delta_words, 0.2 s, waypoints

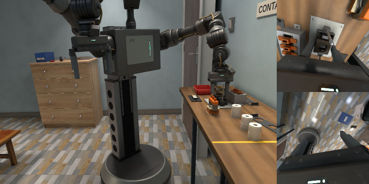R -158 96 630, 0 100 0, -78 0 -63, 110. L 404 290 920, 0 100 0, -100 0 7, 57. Base. Camera 1160, -1 27 96, 100 5 0

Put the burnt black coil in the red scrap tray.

R right 0 L up 1 close 40
